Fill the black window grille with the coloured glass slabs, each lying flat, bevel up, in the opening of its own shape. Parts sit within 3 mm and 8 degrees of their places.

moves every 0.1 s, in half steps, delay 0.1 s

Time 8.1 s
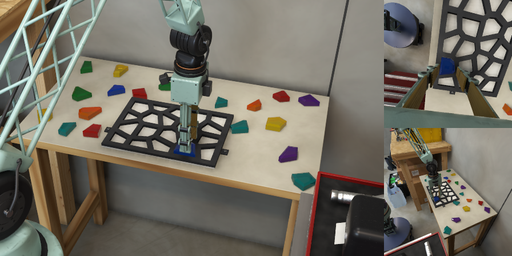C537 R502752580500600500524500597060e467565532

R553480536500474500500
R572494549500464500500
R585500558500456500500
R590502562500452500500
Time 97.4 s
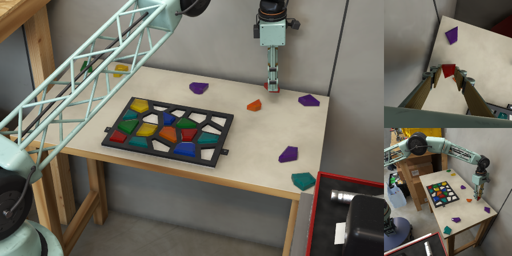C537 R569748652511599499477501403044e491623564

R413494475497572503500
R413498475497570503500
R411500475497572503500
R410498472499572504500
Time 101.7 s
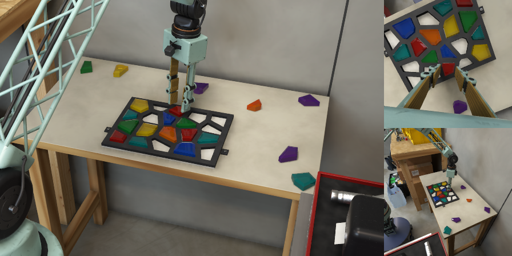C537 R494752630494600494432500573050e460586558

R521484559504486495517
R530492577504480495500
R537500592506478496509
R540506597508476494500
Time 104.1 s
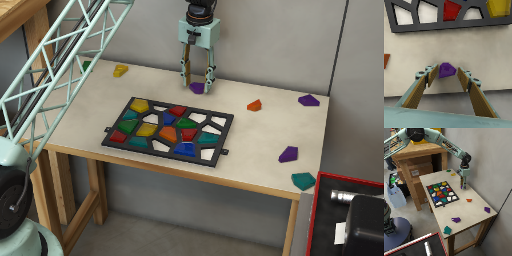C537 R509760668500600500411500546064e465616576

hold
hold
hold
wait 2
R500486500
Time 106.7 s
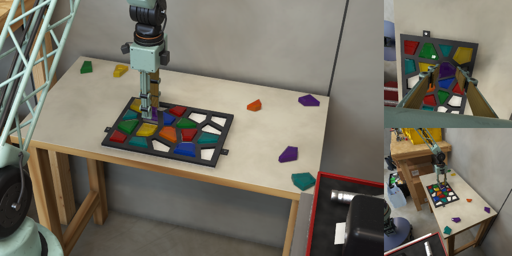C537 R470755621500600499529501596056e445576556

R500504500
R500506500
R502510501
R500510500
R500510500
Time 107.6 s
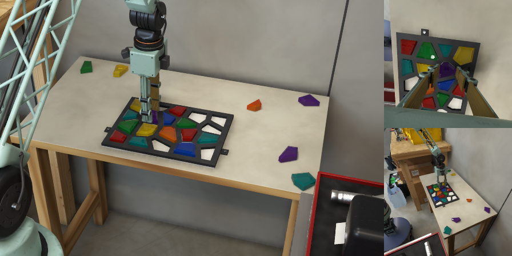C537 R471759621500600500529500596056e446578557

hold
R500500500
hold
hold
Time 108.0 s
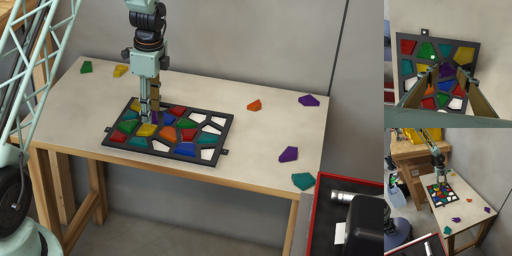C537 R471759621500600500529500596062e446578557

hold
R500486500
R499470502
R496460511500502500500
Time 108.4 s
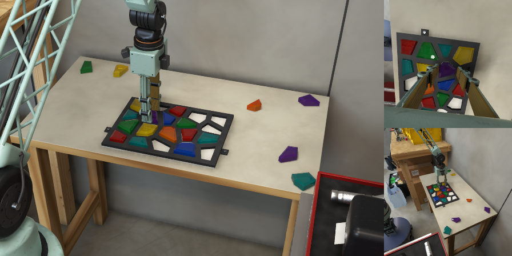C537 R471756621500600501529499596062e445576556

R490462522497502501509
R480470544497504501500
R471480568500504500517
R460494594500506500500
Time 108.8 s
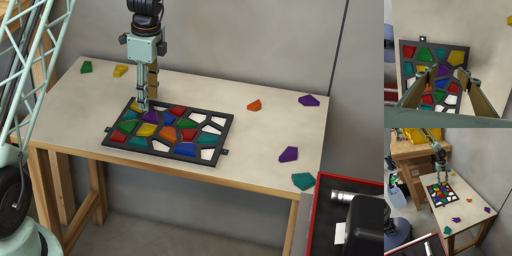C537 R467749630500600500532500595079e441575557

R452500610500508500509
R449502620502508501500
R449502618503508499500
R449502620504508499500
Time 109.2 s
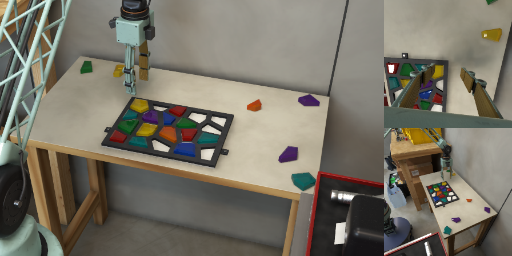C537 R456748655500600498538502593088e433587570

R447504619504508499500
R450508620504508499500
R449514618506508500500
R457524602506508500500
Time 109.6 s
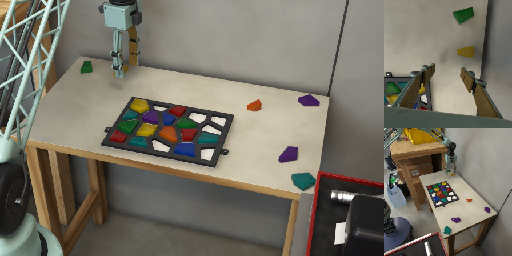C537 R444750681500600497543502590088e426605583

R467526580506506500500
R478528556
R489522532506502502500
R496512516
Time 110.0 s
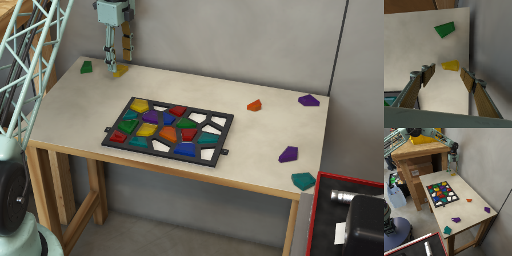C537 R438755694500600498546502589088e423619590

R501506504
hold
hold
R501510498502500501493
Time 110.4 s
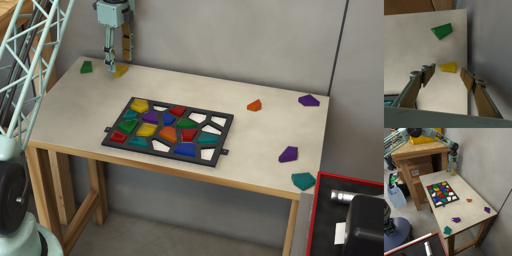C537 R438755694500600500547500588088e423618590

R500520500
R500522500
R500518500
R500512500
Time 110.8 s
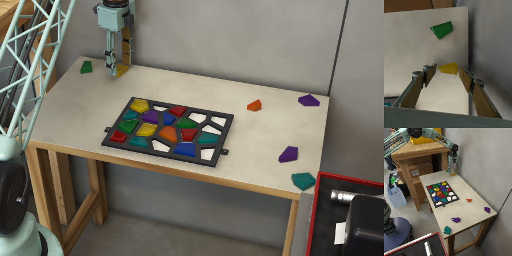C537 R438759694499600500547500588081e423620591

R500510500
hold
hold
hold
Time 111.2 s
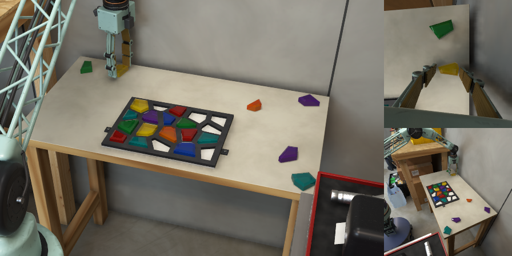C537 R438761694499600500547500588081e423620591

R500500500500500500473
hold
hold
hold
hold
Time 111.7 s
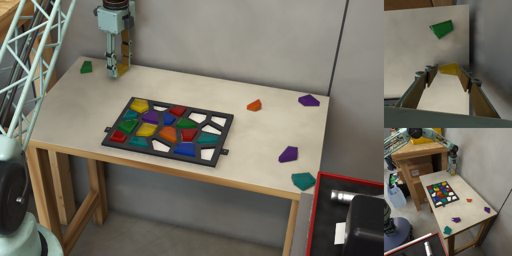C537 R438761694499600500547500588068e423620591

hold
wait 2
R500486500
R503470499
R507458492500498500500
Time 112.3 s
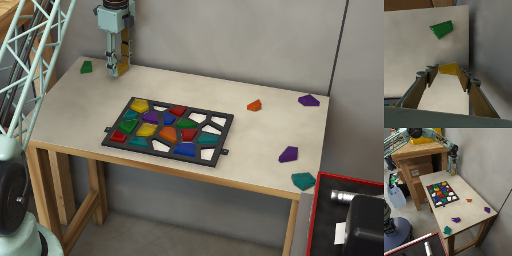C537 R438758694500600500547500588067e423618590

R517458483498494499500
R532462465498484499500
R549466445500476500500
R567478426499470502500
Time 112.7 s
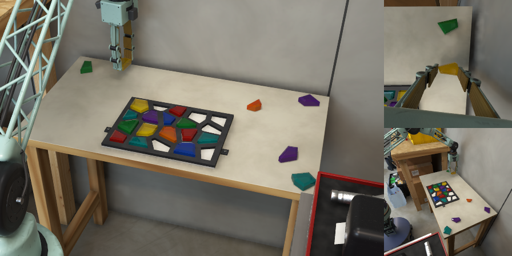C537 R445750687500600501536499593067e427608584

R580484412497464501500
R587492406496462501500
R588496404496462499500
R589500406496460499500
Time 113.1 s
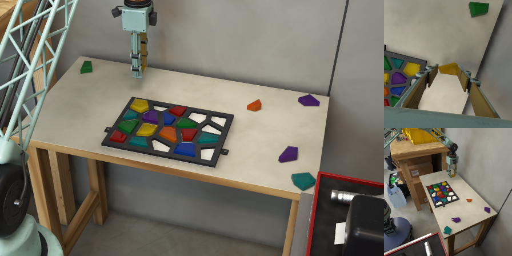C537 R464748667499600502508498600067e438594573

R587500406496460499500
R587498406494462498500
R587498406496462499500
R587500406496460499500
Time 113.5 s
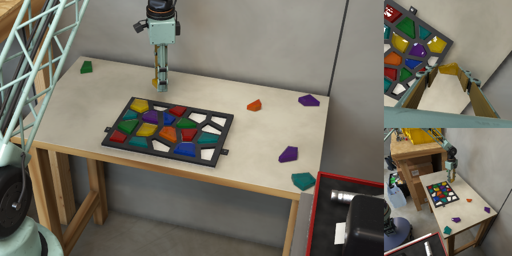C537 R483748646499600502478498598067e450585563

R587500406496460499500
R586498408496462499500
R587500406496462499500
R586508408497460497500
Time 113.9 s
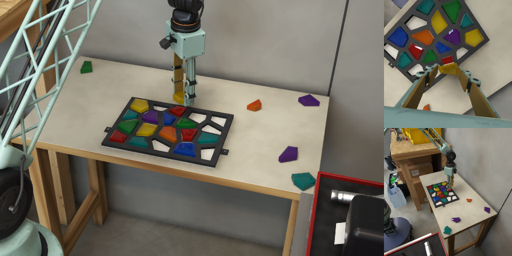C537 R502748626499600501450498586067e462580552

R586516410497462497500
R573524422496468499500
R558526438496474499500
R538526458497482497500
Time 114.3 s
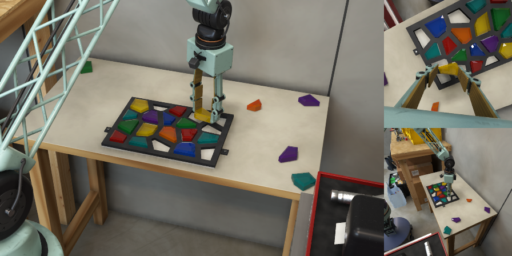C537 R518752608499600501429499571067e474579544

R523520476499490497500
R509510493
R503504499
hold
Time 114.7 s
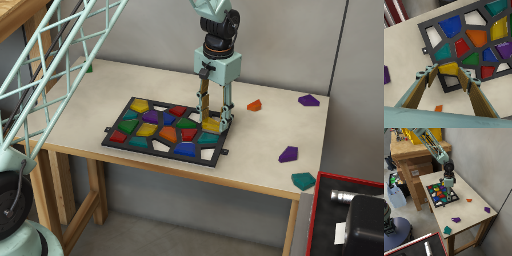C537 R521755605500600500426500568067e476581544

hold
hold
R500502500
R500506500
R500510500
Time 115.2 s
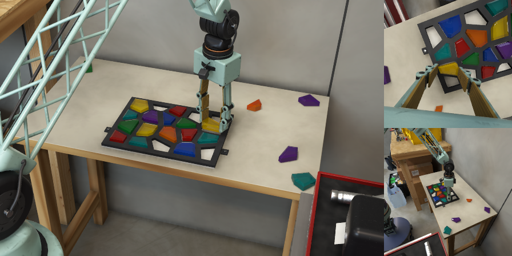C537 R521756605500600500426500568067e476581544

R500510500
R500510500
R498510499
R498508499
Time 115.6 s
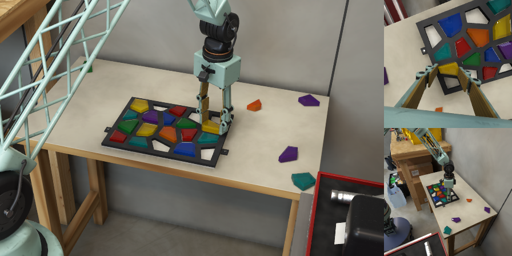C537 R521758605500600500426500568067e477582545

R500506500500500500510
R500502500500500500506
hold
hold
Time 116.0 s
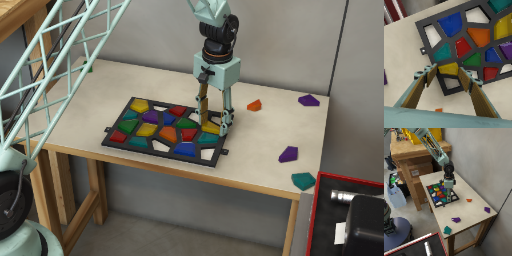C537 R521759605500600500426500568074e477583545

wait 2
R500486500
R502470501
R510460495
R521460488500498500496
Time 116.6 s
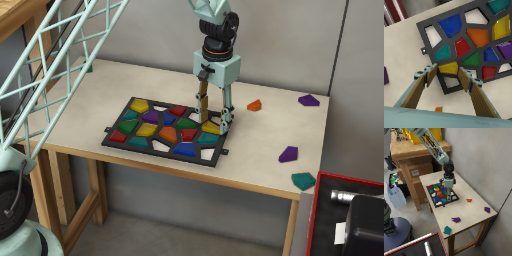C537 R521755605500600500426500568074e476580543

R542470477500496500500
R565478466499496502493
R590490456499494502500
R607498445498492499496
